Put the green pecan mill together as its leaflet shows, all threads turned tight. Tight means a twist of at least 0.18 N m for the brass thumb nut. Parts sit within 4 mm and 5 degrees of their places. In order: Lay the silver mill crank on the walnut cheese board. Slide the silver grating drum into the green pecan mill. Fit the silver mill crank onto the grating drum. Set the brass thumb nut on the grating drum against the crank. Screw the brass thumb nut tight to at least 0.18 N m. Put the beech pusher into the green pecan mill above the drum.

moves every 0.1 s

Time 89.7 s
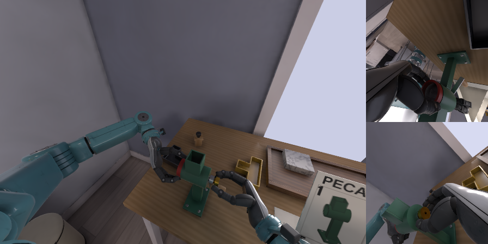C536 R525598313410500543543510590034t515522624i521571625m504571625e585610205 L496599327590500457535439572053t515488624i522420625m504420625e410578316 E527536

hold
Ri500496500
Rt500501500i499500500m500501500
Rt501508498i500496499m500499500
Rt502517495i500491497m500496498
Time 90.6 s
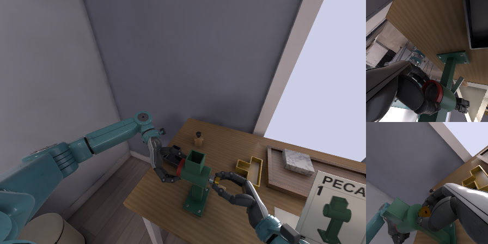C536 R524598313410500543543511590022t515528624i521566625m504565624e585610205 L496599327590500457533437570053t516488624i521420625m504420625e410578315 E527536

R501501501488500505500t502519494i499488497m500496499 L501500500529500487500
R501501501485500507500t502518495i499489497e498501504 L501499500540500482500
R501501501482501508500t502517495i499490497m500498499 L501499500545500479500
R501501501481501509500t502515496i499491498 L501499500547500478500
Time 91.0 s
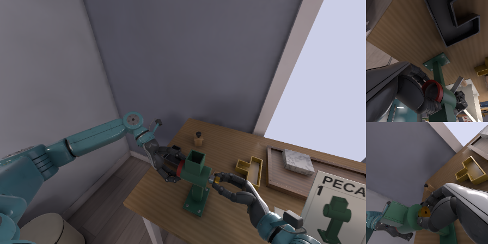C536 R525598313410500543541533585022t515528624i521565625m504565624e583611206 L496598327590500457513405527053t516488625i521420625m504421625e398575309 E527536

R501501501481500509500t502514496i499492498e501498510 L501499500548500478500
R501501501481500509500t502513497i499493498m500499500 L501499500548500478500
R501501501481500508500 L501500500548500477500
R501501501481500508500t502512497i500493498 L501499499547500477500
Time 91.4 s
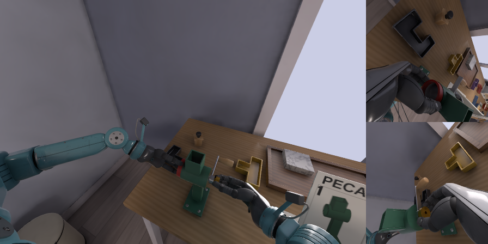C536 R525598313410500543534560572023t515527624i521565625m504565624e583610211 L496598327590500456480411459053t517488625i521420625m504421625e386570299 E527536

R501501501481500508500i500494499 L502499498546500478500
R501502501481500508500t502512497 L502499498545500478500t498478496
R501502501482500508500t502511497 L501500498544499478500
R502501501482500508500i499495498 L501501499543499479500
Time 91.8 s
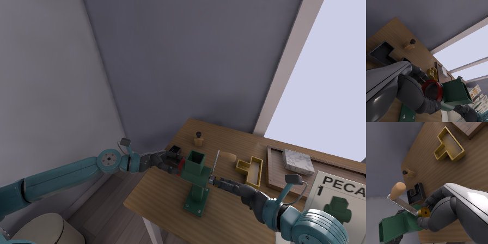C536 R525598313410500543525581553023t515527624i521565625m504565624e584609216 L496598327590500456459466416053t517487624i521420625m503420625e386586282 E527536

R502501501483500508500t502510498m501500500 L501501499542499480500
R501502501484500507500 L501501499539500480500
R501502501486500506500t502512497 L501501499533500483500
R501501501492500503500t502514496i500494498m500499499 L502501499520500489500
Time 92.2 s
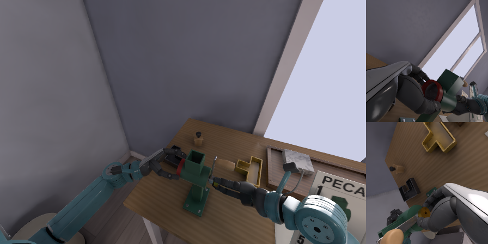C536 R524598313410500543516593533024t515527624i521565625m505565624e584608222 L496598327590501457459527413053t516488624i521420625m504420625e408610264 E527536

R501501500497500501500m500498499
Rt503515496i500493498
Rt503515496i500492498
Rt502512497i500494498
R501502501500500499500t500504499i500498500m500499500 L501500500498500501500
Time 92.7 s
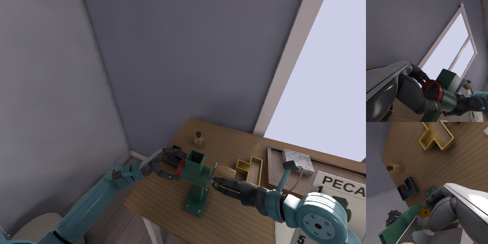C536 R524598313410500543515594531023t515527624i521565624m504565624e584607222 L496598327590500457460534415053t516487624i521420625m504420625e411611264 E527536

R502502501502500499500t500499500i500501500m500501500 L501500500494501502500
R501502501506500497500t500499500i500502500m500502500 L501501500485501506500
R501501500510500495500t500499500i500503500m500503500e503501493 L501501500476500511500e463477513
R500500500513500494500t500499500m500503500 L501501500467500516500
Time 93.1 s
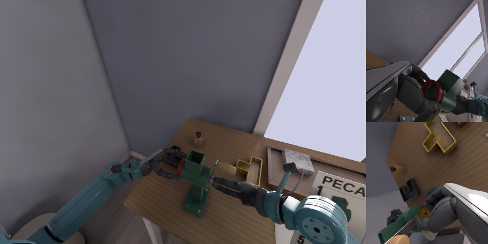C536 R525598313410500543519590539028t515524624i521567625m504567624e584608221 L496598327590500456457512411053t514488624i522420625m504420625e402606267 E527536

R500500500515500493500 L502501500460500519500
R500500500517500492500 L502501499457500520500
R500500500518500492500t499500499 L502500499456500521500
R501500500518500492500 L501501499454500522500
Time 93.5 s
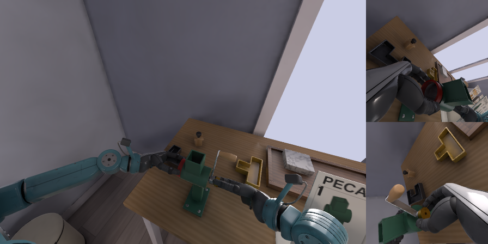C536 R525598313410500543528576559030t515523624i521568625m504569624e584609215 L496598327590500456462448423053t514488624i522420625m504420625e384578289 E527536

R501500499518500492500 L501501500453500522500
R500500499518500492500t500501500 L501501500453500523500
R499500500518500492500 L500501500453500523500
R500500500518500492500 L501501499453500523500
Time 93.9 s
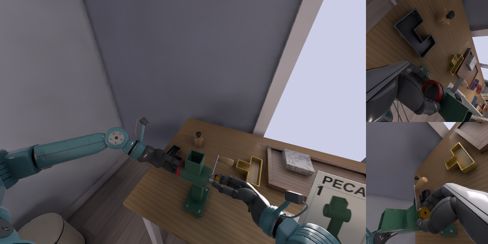C536 R524598313410500543536554576030t515523624i521568625m504569624e583611210 L496598327590499457488403477053t514488624i522420625m504420625e388570302 E527536

R500500499518500492500t500499500i500501500m500501500 L501501499453501522500
R500500499518500492500e503499491 L501501499453501522500
R500500500518501492500i500502501m500502501 L501500499453502522500
R500500500517500493500t500500501 L501500499457502520500t502478497m501509498
